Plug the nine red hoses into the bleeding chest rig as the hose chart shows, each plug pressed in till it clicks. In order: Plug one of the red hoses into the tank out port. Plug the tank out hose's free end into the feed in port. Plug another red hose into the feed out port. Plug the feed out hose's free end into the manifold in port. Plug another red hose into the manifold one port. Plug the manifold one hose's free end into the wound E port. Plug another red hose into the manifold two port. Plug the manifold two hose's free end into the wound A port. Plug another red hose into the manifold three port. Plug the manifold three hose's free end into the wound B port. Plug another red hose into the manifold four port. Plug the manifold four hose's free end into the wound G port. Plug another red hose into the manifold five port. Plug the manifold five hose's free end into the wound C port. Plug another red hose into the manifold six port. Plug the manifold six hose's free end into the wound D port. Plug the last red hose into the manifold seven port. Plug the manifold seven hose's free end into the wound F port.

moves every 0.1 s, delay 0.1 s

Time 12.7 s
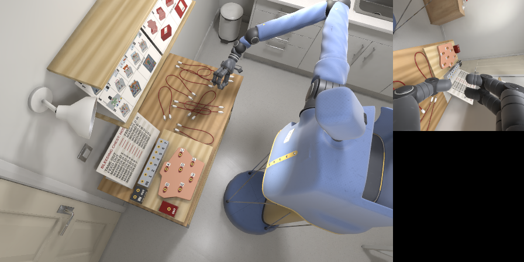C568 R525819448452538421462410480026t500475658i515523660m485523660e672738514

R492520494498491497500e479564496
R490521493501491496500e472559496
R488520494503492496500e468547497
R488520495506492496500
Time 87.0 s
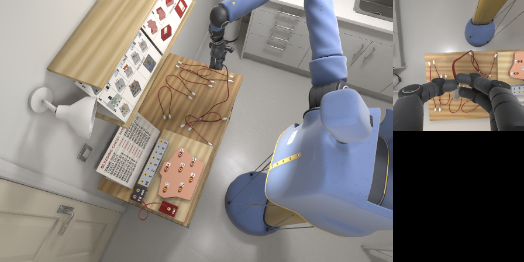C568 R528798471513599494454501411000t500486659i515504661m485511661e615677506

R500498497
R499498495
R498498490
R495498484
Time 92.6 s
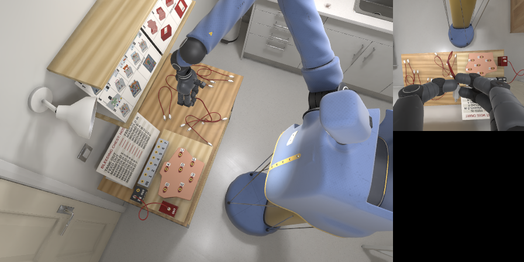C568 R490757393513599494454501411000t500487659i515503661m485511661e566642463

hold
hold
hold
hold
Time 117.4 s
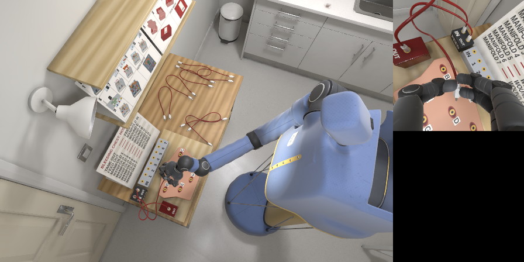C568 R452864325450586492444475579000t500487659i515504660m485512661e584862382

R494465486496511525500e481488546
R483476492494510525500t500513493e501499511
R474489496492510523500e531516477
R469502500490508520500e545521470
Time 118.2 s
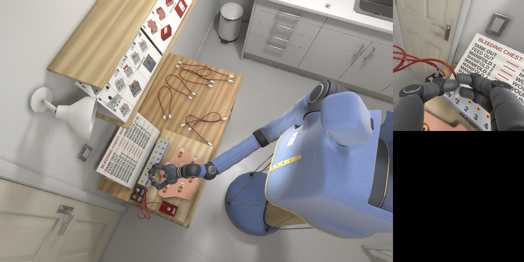C568 R429856324409540494484478596000t500487659i515504660m485512661e595866387

R457535503482497514500e497499501
R464534500487497511500e489497500
R477533498494498506500
R488526497
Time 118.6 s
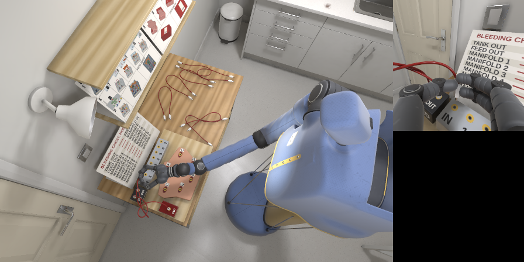C568 R412870325403522486484496599000t500487659i515504660m485512661e595866385

R496516497
R499507498
R500503499
hold
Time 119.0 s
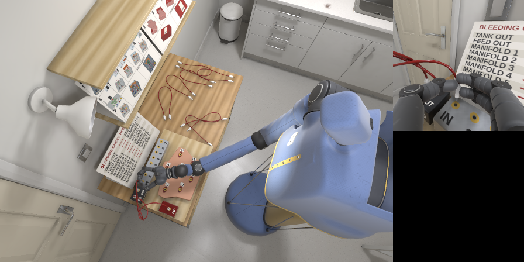C568 R410877324403520485484496599000t500487659i515504660m485512661e594866384

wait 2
R501499499
R502499499
R503500499
R504501499
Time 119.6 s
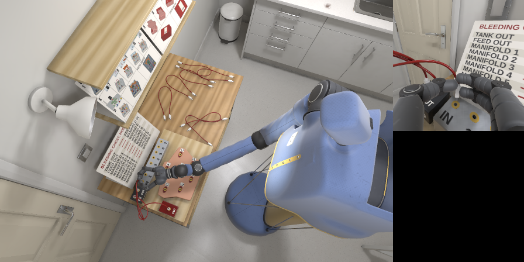C568 R410877324403521485484496599000t500487659i515504660m485512661e594866384

R504501498
R504501498
R504501498
R502502499
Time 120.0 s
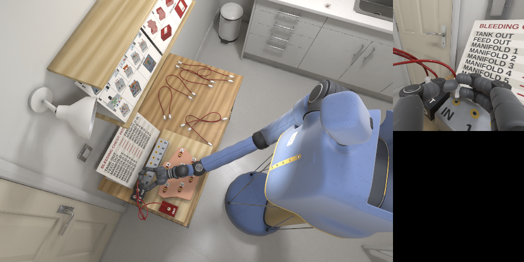C568 R412878324403521485484496599000t500487659i515504660m485512661e595866384

R499503499
R497503498
R497503498
R498503498
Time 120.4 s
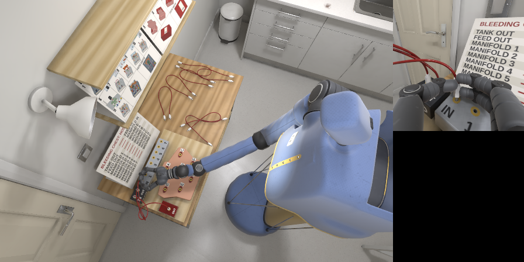C568 R412879324403521485484496599000t500487659i515504660m485512661e595866383

R498503499
R497503499
R498504499
R500499499
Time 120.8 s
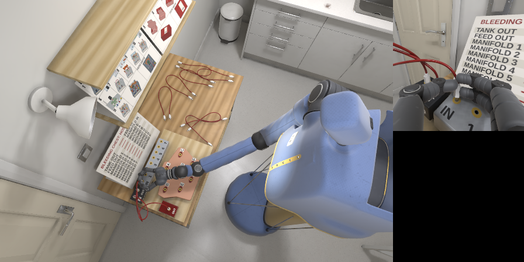C568 R410881324403521485483496599000t500487659i515504660m485513661e594866383

hold
hold
hold
hold
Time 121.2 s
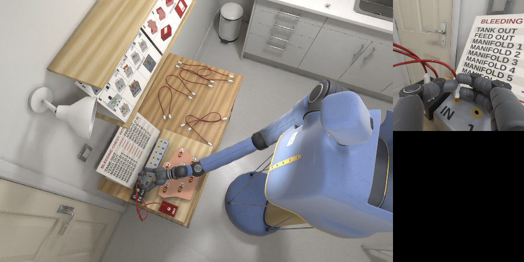C568 R410881324403521485483496599000t500487659i515504660m485513661e594866382

hold
hold
R500501499499500501500
R502504500499500503500
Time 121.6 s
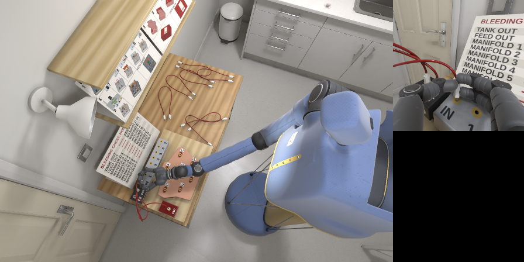C568 R410881324403521485484496599000t500487659i515504660m485512661e594866382

R503506500500500504500
R504509501500500504500
R504510501499500503500
R503511501500500502500
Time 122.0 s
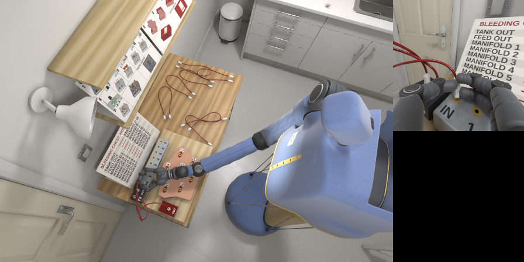C568 R411881324402516484484497599000t500487659i515504660m485512661e595866382

R503511500500500502500
R503512500
R503513501500500501500
R504513501
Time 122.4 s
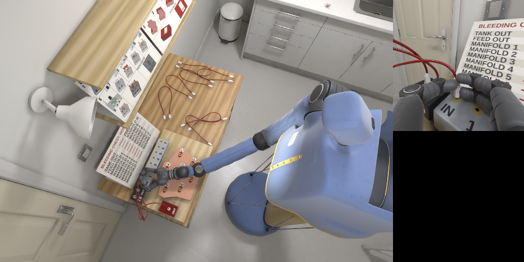C568 R411882324402512484484497599000t500487659i515504660m485512661e596866382

R504513501501500500500
R504513501501500500500
hold
hold
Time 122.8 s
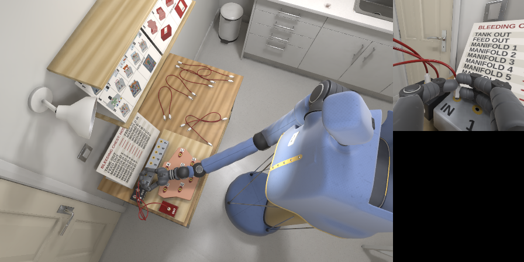C568 R411882324402510484483497599000t500487659i515504660m485512661e596866382

hold
hold
R504513502
R506514503
R506514503
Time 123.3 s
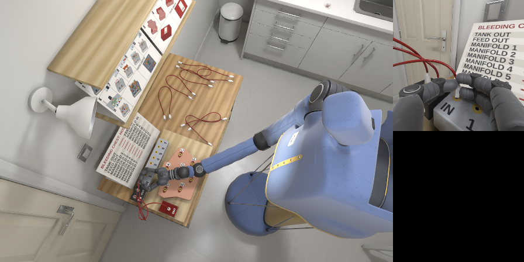C568 R412882324402509484483497599000t500487660i515504660m485512661e596866382

R505514503t500513491i500491494m500486493
R504511502
R504512502
R504514502
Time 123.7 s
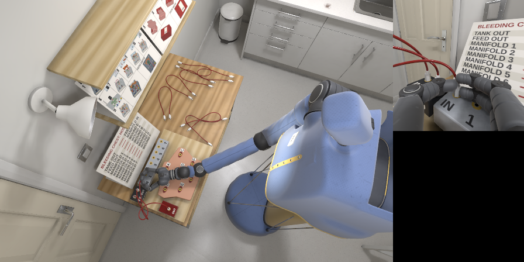C568 R412883325402509484483497599000t500487660i515504660m485512662e597867382

hold
R504515502
R505515502
hold
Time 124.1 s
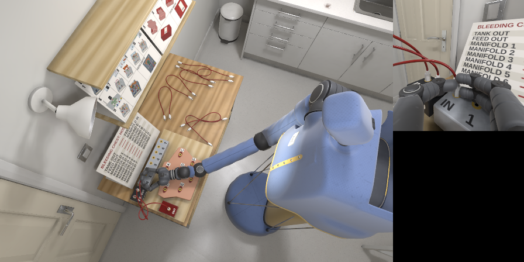C568 R412883325402508484484497599000t500487660i515504660m485512662e597867382

R505516502
R506516502
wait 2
R501501499501500499500t500513492i500492495m500488493
R501502499501500500500t500505495i500501497m500495495
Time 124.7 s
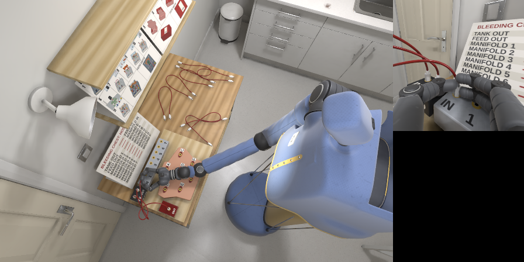C568 R412883325402508484484498599000t500487660i515503660m485512662e597867382

R502503500500500501500t500494498i500514499m500506497
R502503500t500488500i500519500m500511498
Rt500488502i500517502m500512500
R503503498t500489502i500509501m500507501
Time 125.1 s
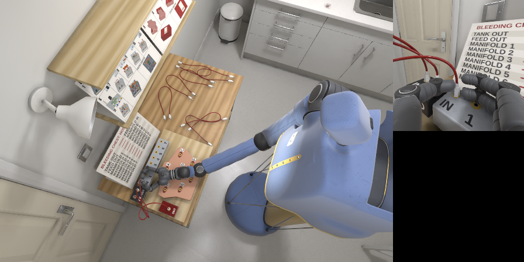C568 R412883325402507484484498599016t500480658i515518659m485519659e598867382

R504499499t500496499
R508495500t500500499
R518488502t500502499
R526479503
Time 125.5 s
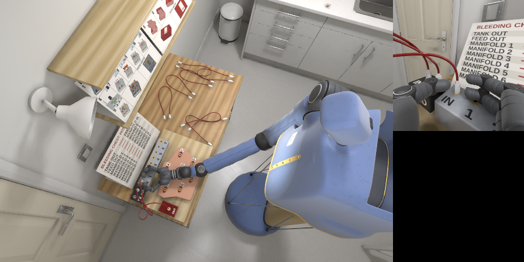C568 R415883325402508484484497599027t500474659i515524660m485523660e600867382

R528468508501500500500e524503517
R527462515502499501500e523502523
R527472525506494503500e529502526
R528486533511489505500e531500538
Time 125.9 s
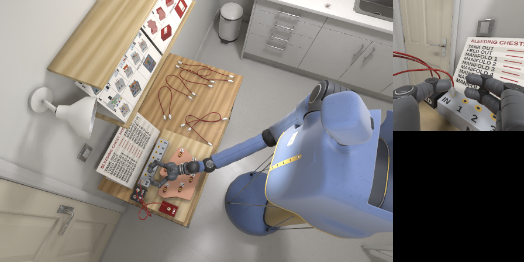C568 R427869331402508482482495598026t500475658i515524660m485523660e611869389

R525493533513484508500e520493562
R521493528514481509500e505484577
R518495525514479510500e496477581
R516496523515478510500
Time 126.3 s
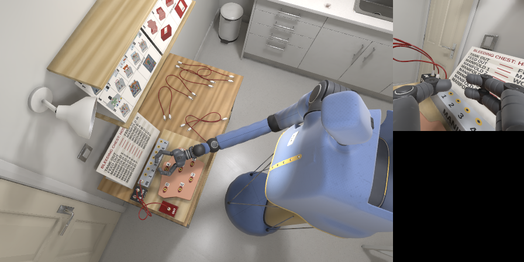C568 R437866343406504465465476590026t500475658i515524660m485523660e620866412

R513497523515478510500
R512497523515477510500
R511499525515476509500
R510502528515476509500
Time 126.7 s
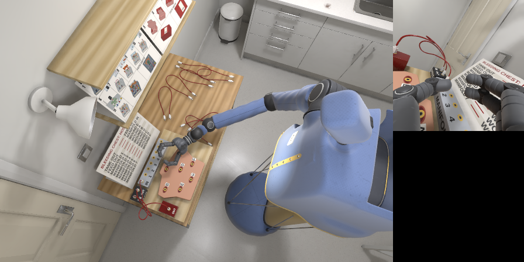C568 R444865354424503435444448564026t500475658i515524660m485523660e615854443

R508504529514476509500
R507505530514476508500
R505507531515477507500
R504509533515478507500e454457529
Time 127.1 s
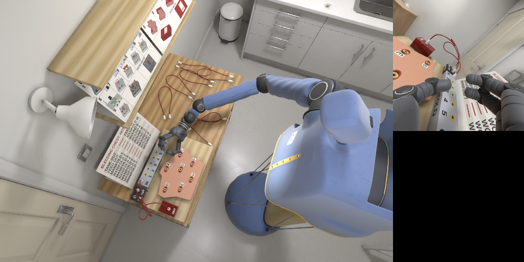C568 R448867366448510415436430531026t500475658i515524660m485523660e601836465

R504510533516479506500e454458522
R504511531516480506500e453455520
R504511532517481506500e452450519
R505513533520482506500
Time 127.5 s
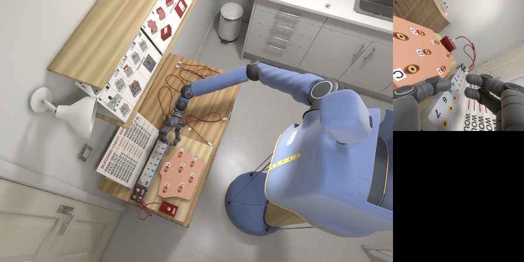C568 R451873380472526408440420495026t500475658i515524660m485523660e584819475

R506512532522483506500
R507511530522483506500
R509511527523483507500
R510510524523484507500
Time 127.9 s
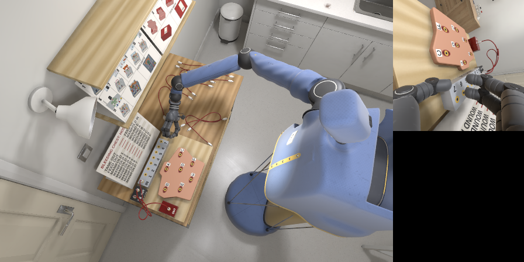C568 R454879392488548413452421463026t500475658i515524660m485523660e569799482

R511508523523484506500
R511507521524484506500
R512506519524484506500
R514505517524483506500
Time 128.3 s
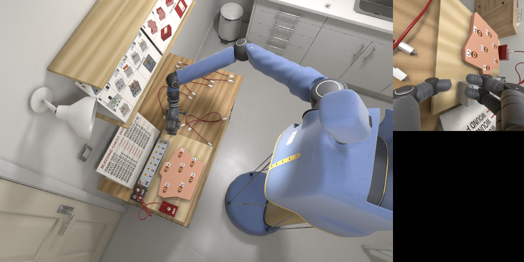C568 R460885404501576435476437426026t500475658i515524660m485523660e561785485

R515505517523483506500
R516505517523484505500e483474499
R518506520523484505500
R520508523521483504500
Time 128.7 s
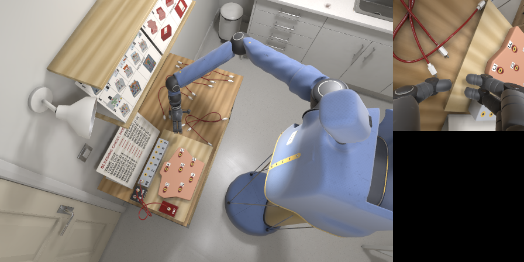C568 R467889413505593465501465406026t500475658i515524660m485523660e556774487

R521512525517485503500
R518515524510491501500
R512514517505496500500
R505511506
